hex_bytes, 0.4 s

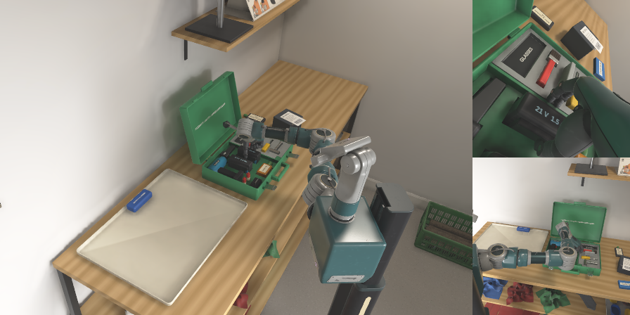R 148 1212 1562, 0 100 -1, 48 1 88, 60, tips 15 11 124, 24 86 126, 6 86 126, -10 40 66, -21 39 59. Base. Camera 1284, 4 62 78, 100 -7 0

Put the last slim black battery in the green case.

7F77F57218008008006F58008008007F57DD7F18017E4808800800800800800800800801804
